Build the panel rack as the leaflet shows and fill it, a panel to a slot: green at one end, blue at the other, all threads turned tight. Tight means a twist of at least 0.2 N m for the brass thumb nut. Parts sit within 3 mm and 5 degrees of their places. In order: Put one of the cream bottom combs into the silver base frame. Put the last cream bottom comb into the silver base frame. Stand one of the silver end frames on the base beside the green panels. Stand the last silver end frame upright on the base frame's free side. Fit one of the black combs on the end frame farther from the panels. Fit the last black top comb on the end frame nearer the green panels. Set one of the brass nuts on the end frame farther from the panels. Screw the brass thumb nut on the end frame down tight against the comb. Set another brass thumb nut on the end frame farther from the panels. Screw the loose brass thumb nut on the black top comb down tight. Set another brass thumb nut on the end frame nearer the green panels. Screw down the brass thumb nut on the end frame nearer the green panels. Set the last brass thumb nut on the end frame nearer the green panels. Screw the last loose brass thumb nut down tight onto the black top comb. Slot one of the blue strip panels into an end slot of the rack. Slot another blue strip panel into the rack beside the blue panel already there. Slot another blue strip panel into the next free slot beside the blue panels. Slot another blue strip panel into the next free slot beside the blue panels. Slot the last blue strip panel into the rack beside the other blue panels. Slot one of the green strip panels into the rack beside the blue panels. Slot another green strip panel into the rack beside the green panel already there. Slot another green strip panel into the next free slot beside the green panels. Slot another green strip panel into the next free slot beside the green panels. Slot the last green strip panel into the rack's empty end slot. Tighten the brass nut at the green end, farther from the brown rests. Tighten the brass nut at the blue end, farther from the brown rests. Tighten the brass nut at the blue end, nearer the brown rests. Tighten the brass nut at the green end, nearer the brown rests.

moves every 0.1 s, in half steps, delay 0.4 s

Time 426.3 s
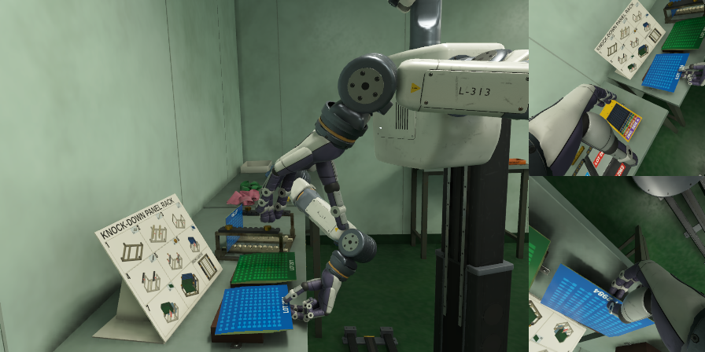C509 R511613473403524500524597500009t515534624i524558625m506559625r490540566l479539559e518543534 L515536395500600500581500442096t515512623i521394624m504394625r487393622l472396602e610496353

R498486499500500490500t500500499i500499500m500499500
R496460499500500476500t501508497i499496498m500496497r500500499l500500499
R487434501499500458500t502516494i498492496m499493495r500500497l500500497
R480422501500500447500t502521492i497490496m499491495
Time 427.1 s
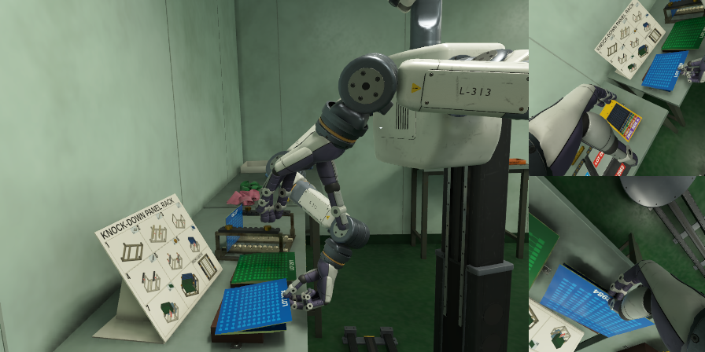C509 R511606473408539500539592500000t515539624i524552625m506552625r490540565l479539558e513538538 L515536395500600501581500442096t515512623i521394624m504394625r487393622l472396602e610496353

R441430501500504437500
R438428509498510438500r500501497l500500498
R448420527495528451500
R466412554494554469500l500501498
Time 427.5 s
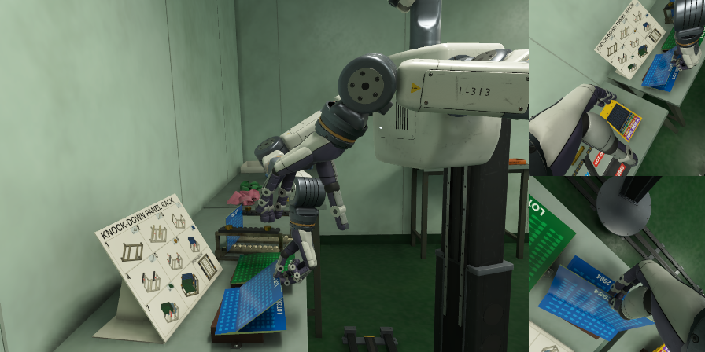C509 R505592473432573500573568501000t515540623i523552625m506552625r490540561l479540555e506527547 L515536395500600500581500442096t515512623i521394624m504394625r487393622l472396602e610496353

R481408577497574483500
R490410590497584491500r499501499e512470617
R490422597496584492500e524470628
R487438605494586491500e540472634
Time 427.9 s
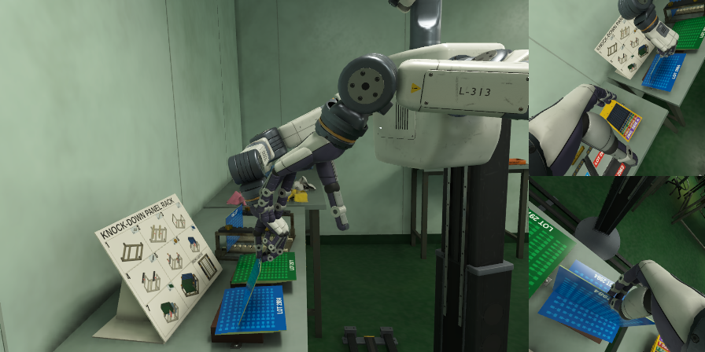C509 R494578475466594503594534492000t515540623i523552625m505552625r490541558l479540553e502520550 L515536395500600500581500442096t515512623i521394624m504394625r487393622l472396602e610496353

R485454611493584493500r500502499
R485468618493584493500
R486476624493582495500
R485480628492584497500
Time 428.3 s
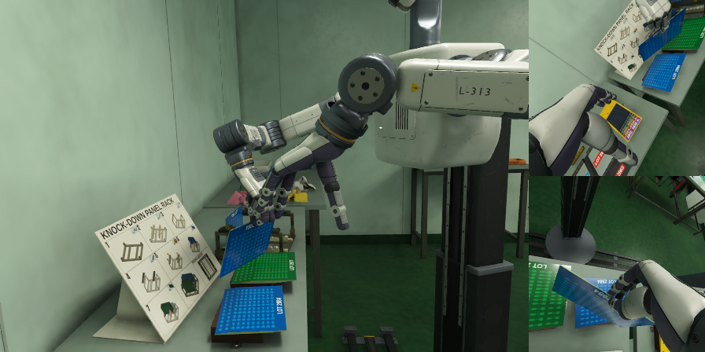C509 R492561492480597514578524443000t515540623i523552625m505552625r490541557l478541551e504515573 L515536395500600500581501442096t515512623i521394624m504394625r487393622l472396602e610496353

R486480631491584499500
R486484631490584500500
R486488631490584500500
R486492631492584502500
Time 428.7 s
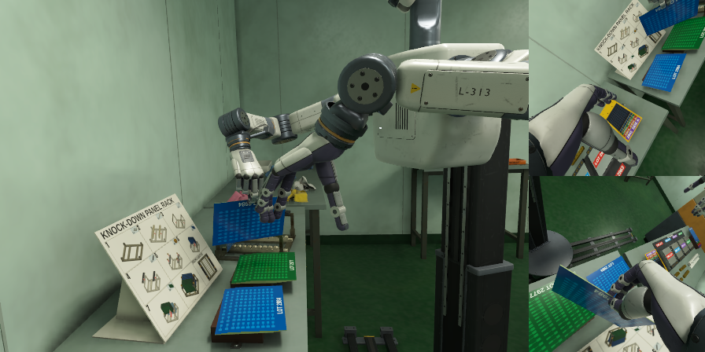C509 R489553515494598516535517408000t515540623i523551625m505552625r490543556l478541551e518509600 L515536395500600501581501442096t515512623i521394624m504394625r487393622l472396602e610496353

R487496629492582504500
R487498632494584505500
R489500630494584505500e596420522
R489502630494584508500e583434510
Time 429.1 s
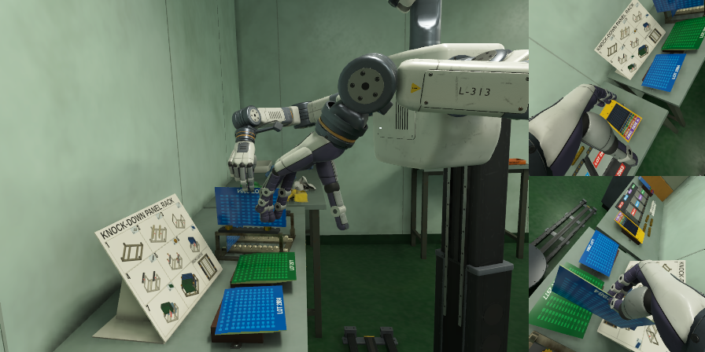C509 R486550541503599510477510403000t515540623i523552625m505552625r490543556l478541551e542497622 L515536395500600501581501442096t515512623i521394624m504394625r487393622l472396602e610496353

R487502629496584509500
R489502630496584509500
R488502627498582511500
R489504626499582509500
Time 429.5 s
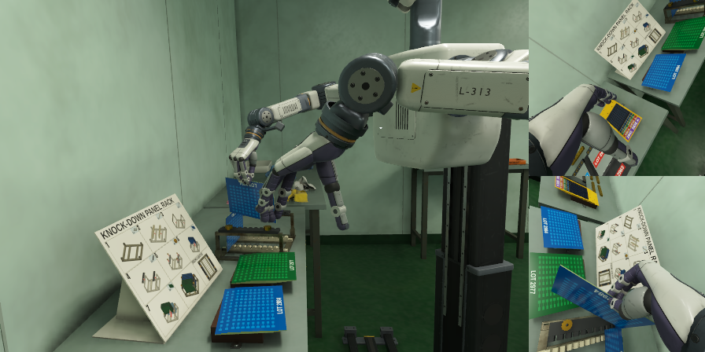C509 R484550567504600503428505431000t515540623i523552625m505552625r490543556l478541551e563479629 L515536395500600501581501442096t515512623i521394624m504394625r487393622l472396602e610496353

R488510606500572507500
R491520576501552506500
R493522542502530504500
R496514517
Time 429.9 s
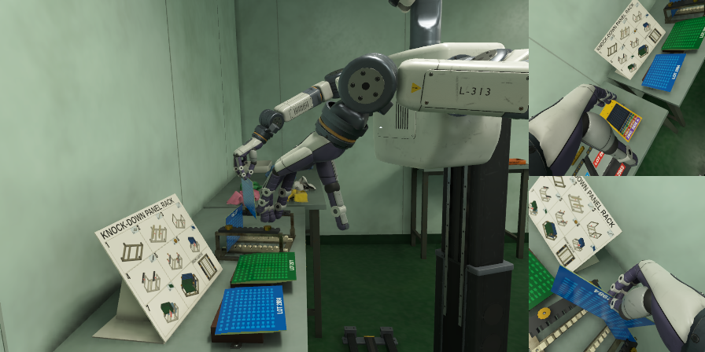C509 R481550593497600499402497482000t515540623i523552625m505552625r490543556l478541551e575470630 L515536395500600500581500442096t515512623i521394624m504394625r487393622l472396602e610496353

Rt501518493i498490495m500492496
hold
hold
R481510504499500502500
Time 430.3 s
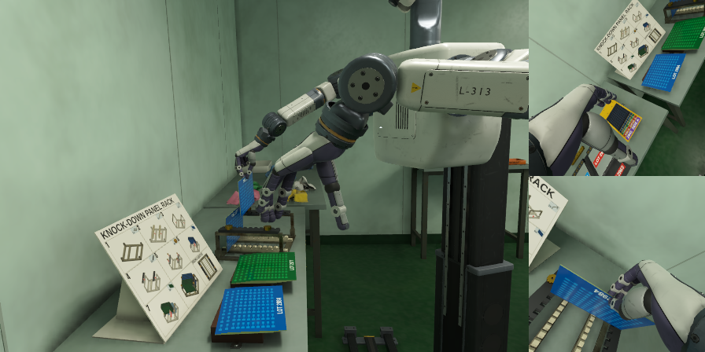C509 R479553610493600500402493520000t515540623i523552625m505552625r490543556l478541551e577470630 L515536395500600500581500442096t515512623i521394624m504394625r487393622l472396602e610496353

R462522506
R459532503502498501500
R467532499507498500500
R482520498
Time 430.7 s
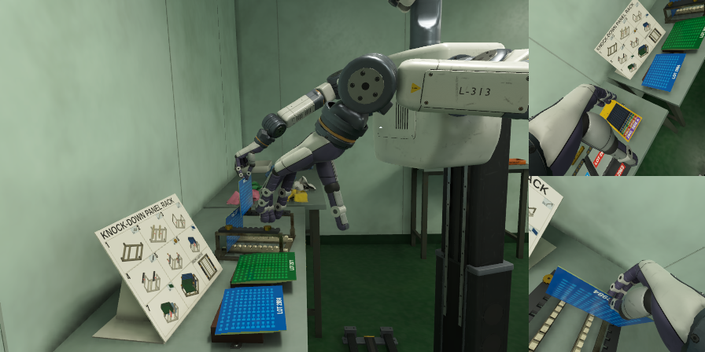C509 R479554610493600501403493521000t515540624i524551625m506552625r490543556l478541551e577471630 L515536395500600500581500442096t515512623i521394624m504394625r487393622l472396602e610496353

R495506497
hold
hold
hold
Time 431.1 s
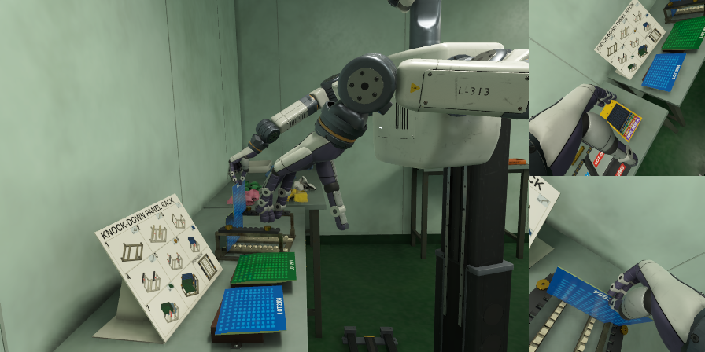C509 R472559611492600502402492520000t515540624i524551625m506552625r490543556l478541551e570476630 L515536395500600500581500442096t515512623i521394624m504394625r487393622l472396602e610496353

R498500499506506502500
R501500498509512504500
R501502498508512503500
R503506499
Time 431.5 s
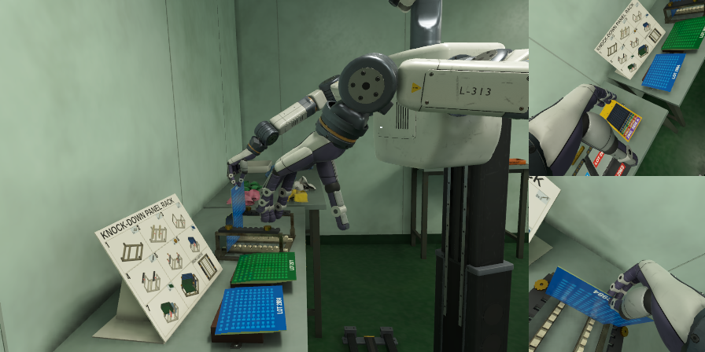C509 R472560610492600504402492520000t515540624i524551625m506552625r490543556l478541551e569477630 L515536395500600500581500442096t515512623i521394624m504394625r487393622l472396602e610496353

R500512500
R500514500t502519492i497491496
R499510497
R499506494
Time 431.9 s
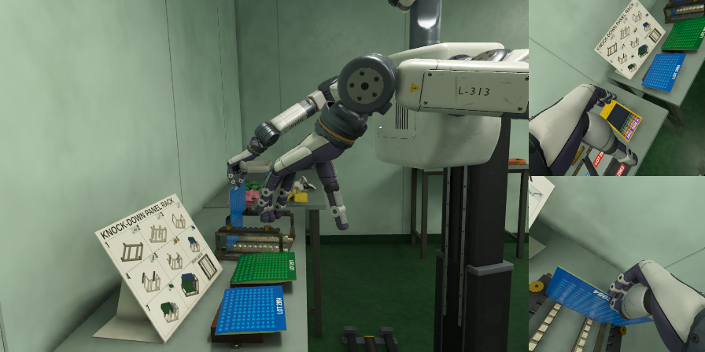C509 R471560611491599508404489526000t515540624i524551625m506552625r490543556l478541551e568478630 L515536395500600500581500442096t515512623i521394624m504394625r487393622l472396602e610496353

R501506498496500502500
R502506504493500503500
R504506508494500501500
R505506506494500501500
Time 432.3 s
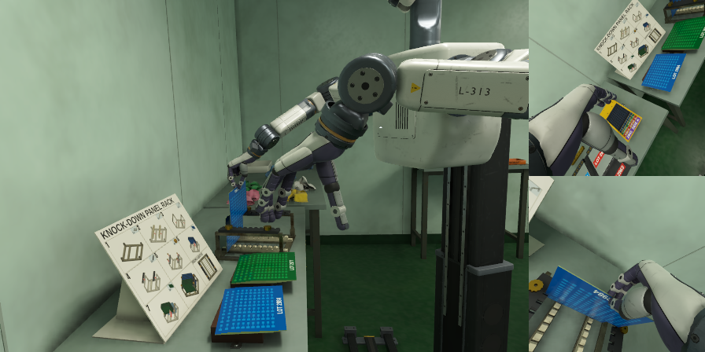C509 R471563610491599509404489526000t515540624i523551625m506552625r490543556l478541551e567479630 L515536395500600500581500442096t515512623i521394624m504394625r487393622l472396602e610496353

hold
hold
R500498500
hold
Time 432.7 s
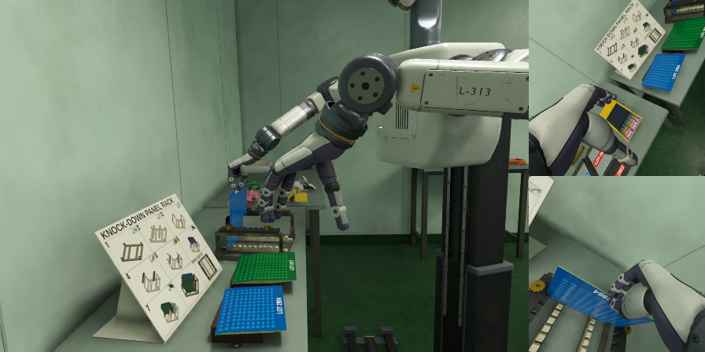C509 R472564610490599506404489527000t515540624i523551625m506552625r490543556l478541551e567478630 L515536395500600500581500442096t515512623i521394624m504394625r487393622l472396602e610496353

hold
R499522502501498498500
R499546502499498497500
R499568502
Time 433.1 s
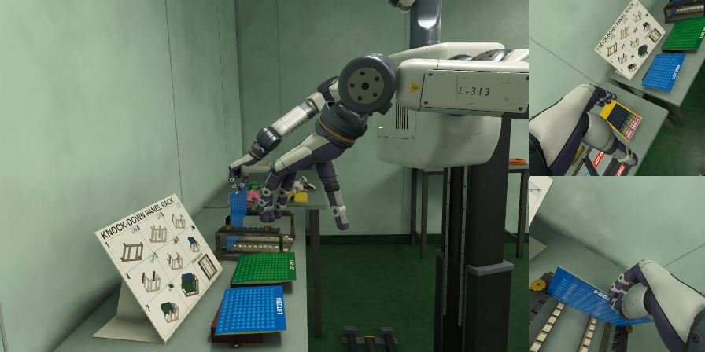C509 R472564611490599504404489527000t515540624i523551625m506552625r490543556l478541551e568478630 L515536395500600500581500442096t515512623i521394624m504394625r487393622l472396602e610496353

R499574502
R500566500
R501552498
R503538499
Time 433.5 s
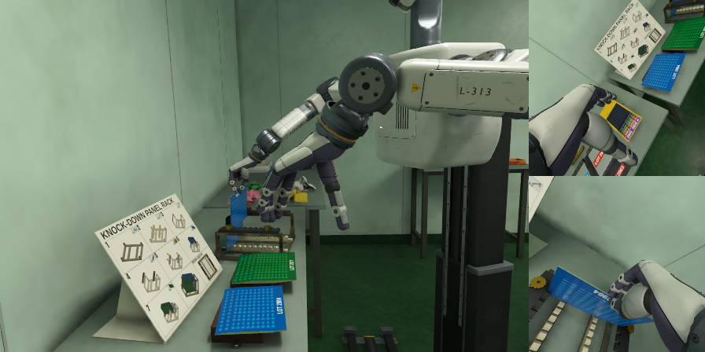C509 R472569611491599504404490526000t515540624i523551625m506552625r490543556l478541551e566480630 L515536395500600500581500442096t515512623i521394624m504394625r487393622l472396602e610496353

R503528499
R500514500
R500506500
hold
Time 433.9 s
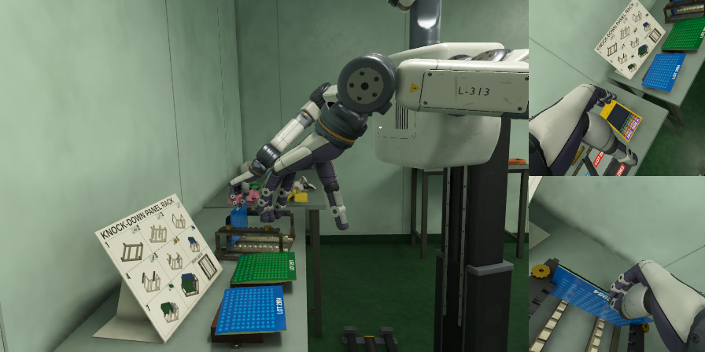C509 R472582611491600504404490526000t515540624i523551625m506552625r490543556l478541551e560485629 L515536395500600500581500442096t515512623i521394624m504394625r487393622l472396602e610496353

hold
hold
hold
Rt502514495i499494498m499493497
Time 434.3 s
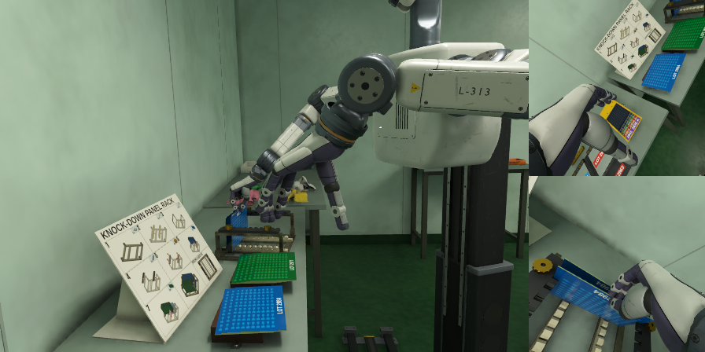C509 R472586611491600504404490526000t515540624i523551625m506552625r490543556l478541551e558486629 L515536395500600500581500442096t515512623i521394624m504394625r487393622l472396602e610496353

Rt501505498i500498499m500498499
Rt500499500i500501500m500501500
Rt500497500i500503500m500503500
Rt500495500i500504500m500505500
Ri500504500
Rt500498500i500504500m500504500r500498502l500499502
Rr500498503
R500496500
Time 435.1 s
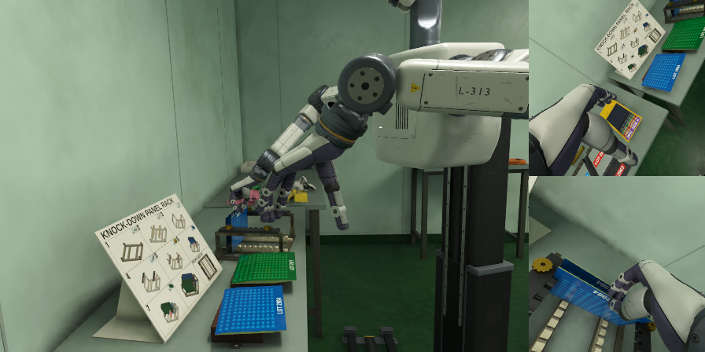C509 R472586611491600504404490526001t515538624i524554625m506555625r490543556l478541551e558486629 L515536395500600500581500442096t515512623i521394624m504394625r487393622l472396602e610496353

R502472497500498500500m500502500r500500502l500500502
R507450486499490497500m500501500r500500502
R517448451498466492500t500499500i500501500r500499503l501498503
R526464416497442483500r500498503l501499503
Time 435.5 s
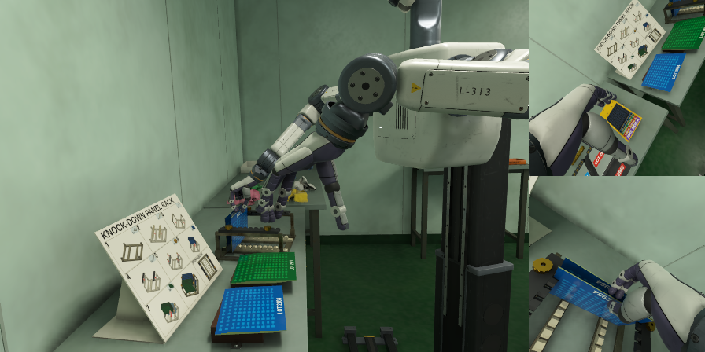C509 R472585611491600504404490526008t515535624i524558625m506558625r490541558l478540553e558486629 L515536395500600500581500442096t515512623i521394624m504394625r487393622l472396602e610496353

R528480395500428478500r500499503l501499504
R527488390503424478500
R527494385505420479500r500500502
R531494381507418478500r500500502l500500501
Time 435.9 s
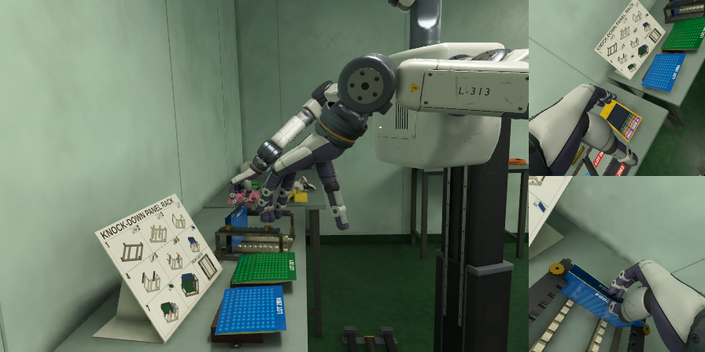C509 R475577605494600502401494511010t515534624i524559625m506560625r490540561l478539556e562482630 L515536395500600500581500442096t515512623i521394624m504394625r487393622l472396602e610496353

R533496377510416478500
R534500376514416480500
R533506380516416484500
R533514380517416485500
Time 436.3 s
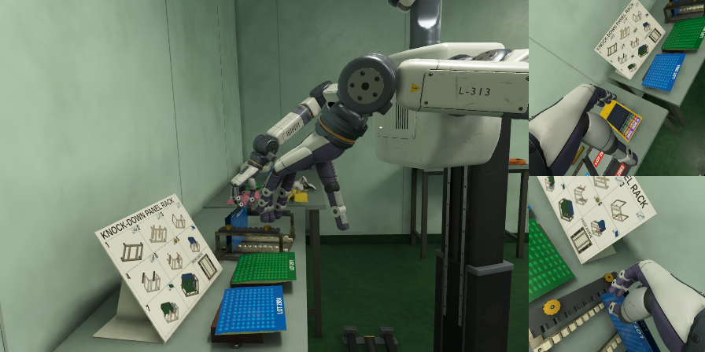C509 R481575583508600505409509460011t515534624i524559625m506560625r490540564l479539559e560482629 L515536395500600500581500442096t515512623i521394624m504394625r487393622l472396602e610496353

R535520381520418489500
R535524381522420493500
R536526379522418496500
R539526379524418497500
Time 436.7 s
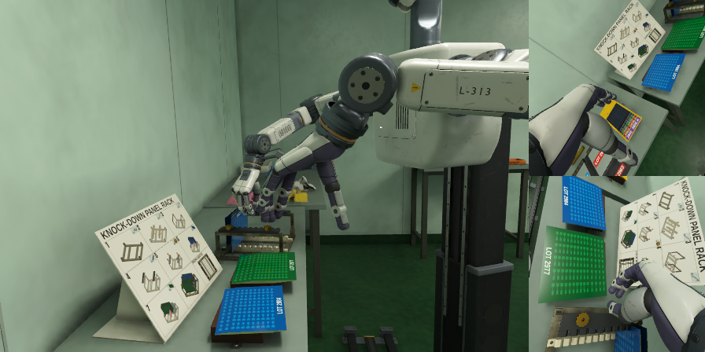C509 R488575559512597522447525419011t515534624i524559625m506560625r490540565l479539559e549494625 L515536395500600500581500442096t515512623i521394624m504394625r487393622l472396602e610496353

R541526380523418501500
R540526382523418506500
R541526383520418509500
R543526384521418512500
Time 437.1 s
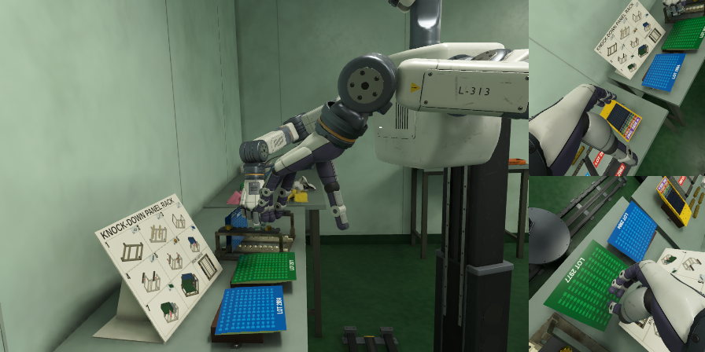C509 R495580536499592540500540408011t515534624i524559625m506560625r490540565l479539559e532511612 L515536395500600500581500442096t515512623i521394624m504394625r487393622l472396602e610496353

R544528385519418515500
R541526387515418517500
R542528388512418518500
R541528390510418521500
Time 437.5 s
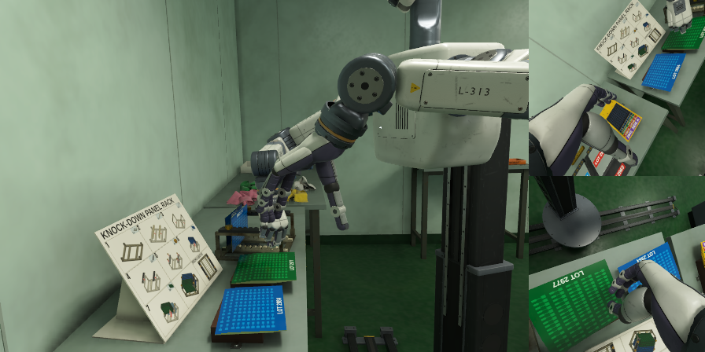C509 R502585513470584545545554430011t515534624i524559625m506560625r490540565l479539559e517523589 L515536395500600500581500442096t515512623i521394624m504394625r487393622l472396602e610496353

R540538399509424530500
R536548411508430542500
R528570441508454556500
R519588472504478565500
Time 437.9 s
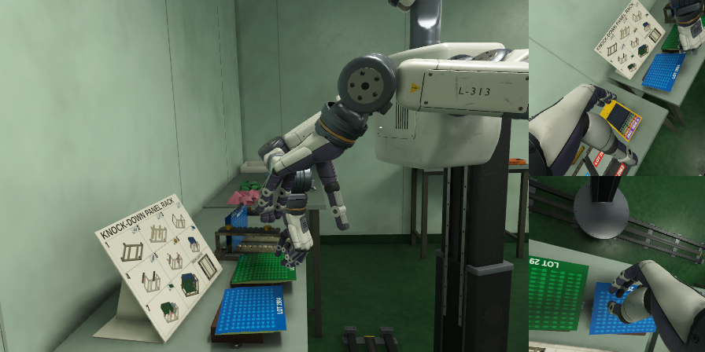C509 R509590489438574527567567470011t515534624i524559625m506560625r490540565l479539559e509529563 L515536395500600500581500442096t515512623i521394624m504394625r487393622l472396602e610496353

R509588494499494555500
R502576501498498535500
R498548503499500516500
R498522503
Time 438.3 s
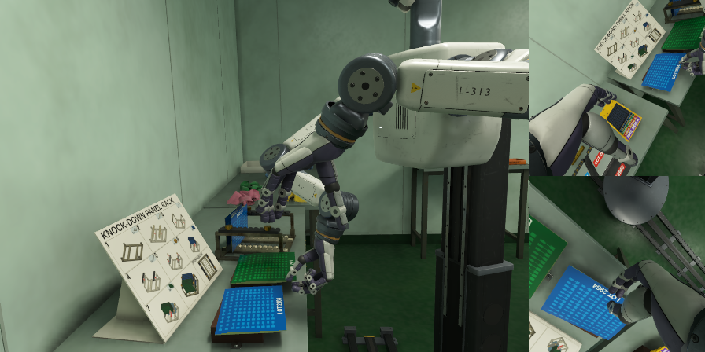C509 R514600473412548501548588500011t515534624i524559625m506560625r490540565l479539559e510534541 L515536395500600500581500442096t515512623i521394624m504394625r487393622l472396602e610496353

hold
hold
R500500500
R496500499t500496500i500504500m500504500
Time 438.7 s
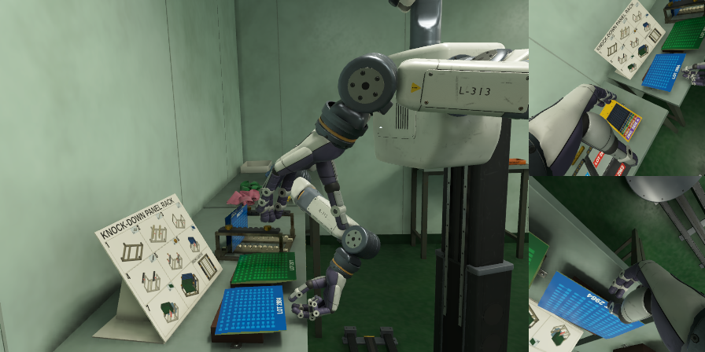C509 R514612472404527500527596500011t515534624i524559625m506560625r490540565l479539559e518543533 L515536395500600500581500442096t515512623i521394624m504394625r487393622l472396602e610496353

R481502499
R470502501
R466502501
R473502501
Rt500500501
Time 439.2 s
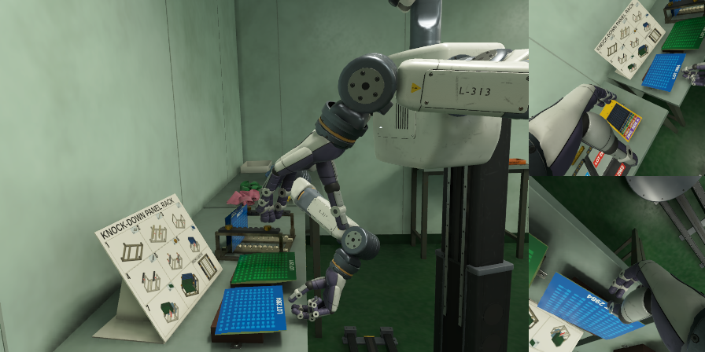C509 R514612472404527500527596500012t515533624i524560625m506561625r490540565l479539559e518543534 L515536395500600500581500442096t515512623i521394624m504394625r487393622l472396602e610496353

R496500502
hold
hold
Rt500504500i500497500m500497500
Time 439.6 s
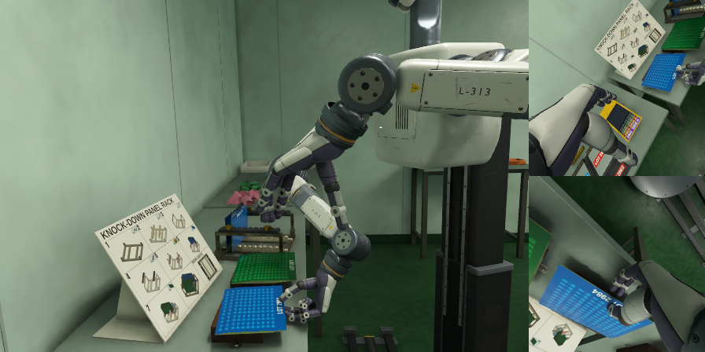C509 R508613472404527500527596500018t515530624i524563625m506564625r490540565l479539559e516541535 L515536395500600500581500442096t515512623i521394624m504394625r487393622l472396602e610496353

Rt500506500i500496500m500495500
Rt500506500i500496500m500495500
Rt500506500i500496500m500495500
Rt500505500i500496500m500495500
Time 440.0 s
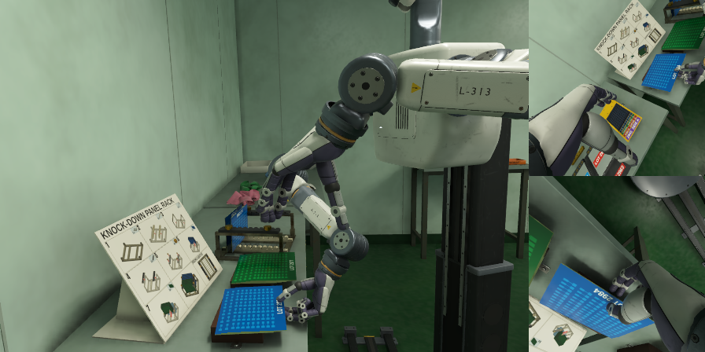C509 R508613473404528500528596500018t515530625i524563625m506564625r490540565l479539559e516541535 L515536395500600500581500442096t515512623i521394624m504394625r487393622l472396602e610496353

Rt500505500i500496500m500495500
R500498500t500505500i500495500m500495500
R497478501500502486500t500502499i500495500m500498500e480480508
R493450500501502470500t500503499i500497500m500498499
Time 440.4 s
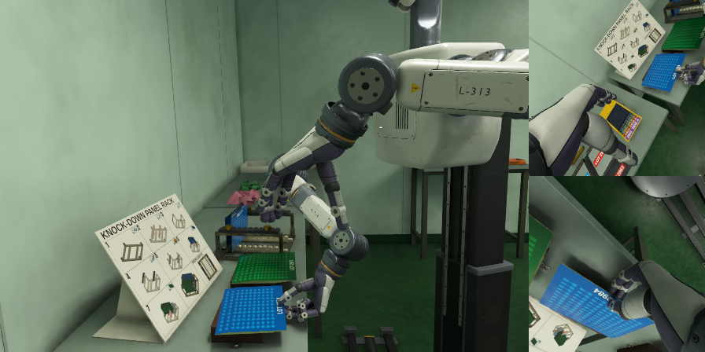C509 R508613473404527500527596500005t515538625i524558625m506557625r490540565l479539559e516541535 L515536395500600500581500442096t515512623i521394624m504394625r487393622l472396602e610496353

R481426499500500454500t501512496i499496498m500494497r500501499l500500499
R473414501499500444500t502520492i498493496m499491495r500500497l501500497
R463414501498500438500t503523490i497491495m499489494
R457422500500500437500r500500497l501501497
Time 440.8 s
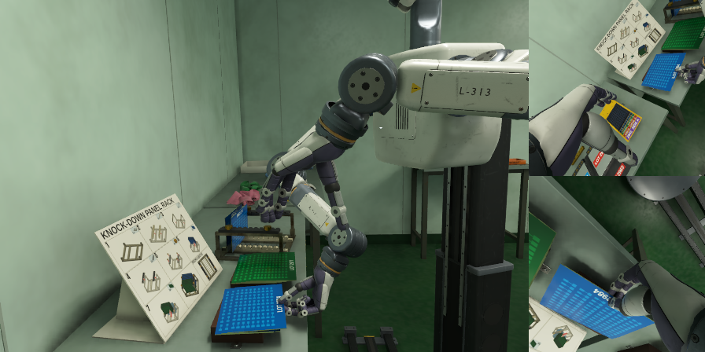C509 R507610473406533500533594500000t515540625i524554626m506554626r490540565l479539559e515540536 L515536395500600500581500442096t515512623i521394624m504394625r487393622l472396602e610496353

R451428498500500437500i497490496r500500497l501501497
R443432498500502437500t503520491
R441428505497508440500r500500497l500500498
R443422517497520444500
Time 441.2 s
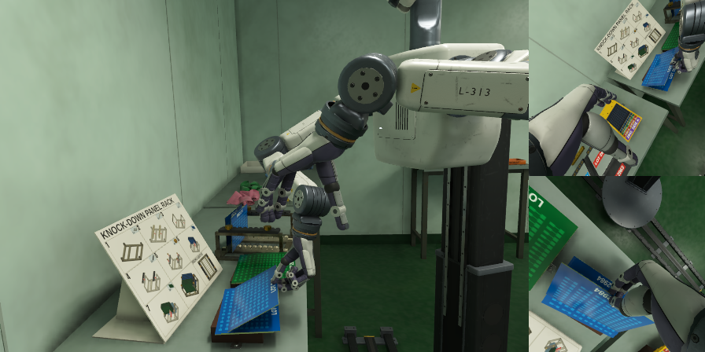C509 R503596473425566500566575500000t515543624i524554625m507554625r490540563l479539557e506528544 L515536395500600500581500442096t515512623i521394624m504394625r487393622l472396602e610497353

R460414541494542459500r500501497l500500498
R479408563494564477500
R492410582496578488500
R495416589497584491500t502521491i499490496r499501499l500501499e517468621
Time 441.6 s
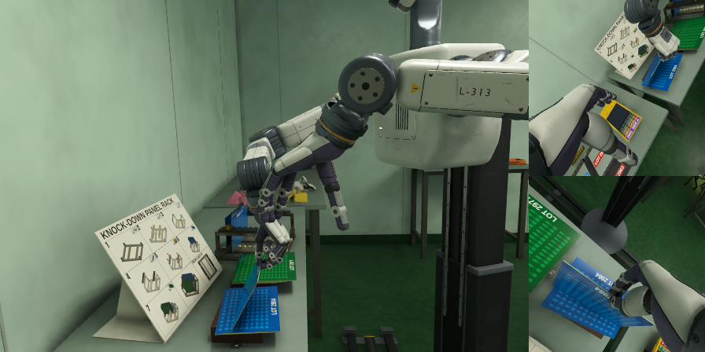C509 R493582474459591502591541497000t515542624i523554625m507553625r490540559l479540554e502520549 L515536395500600500581500442096t515512623i521394624m504394625r487393622l472396602e610497353

R494432598496584492500
R492444604495582494500
R494462612495582494500r500502499l500501499
R494472619492584494500
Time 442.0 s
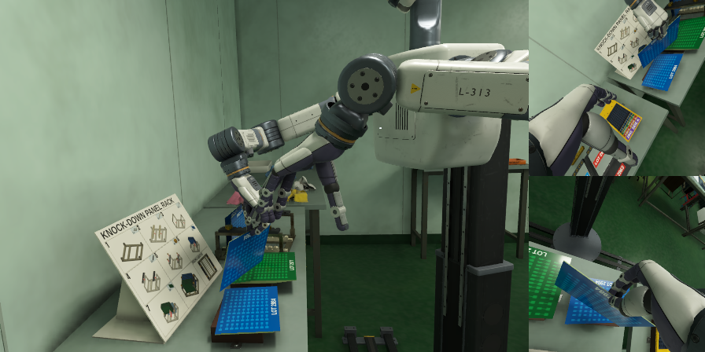C509 R489565487478597511586525455000t515542624i523554625m507553625r490541557l479540552e502515563 L515536395500600501581500442096t515512623i521394624m504394625r487393622l472396602e610497353

R495480625491582496500
R493480628492582497500
R493482628491582499500
R494484626491582499500
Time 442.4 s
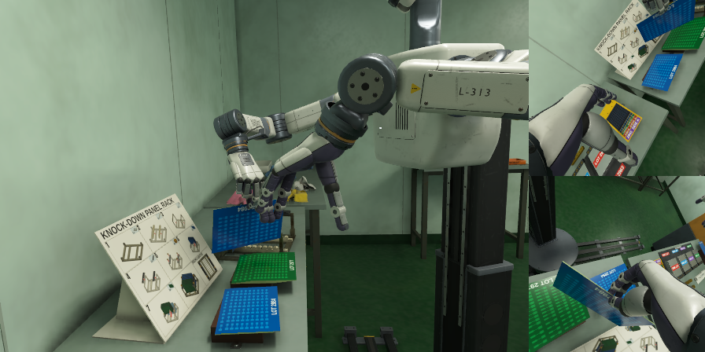C509 R488555508491598517547519414000t515542624i524554625m507553625r490542556l478541551e510509589 L515536395500600501581501442096t515512623i521394624m504394625r487393622l472396602e610497353

R495488625492582502500
R495494628493584503500
R495498628492584504500
R496500630494582505500
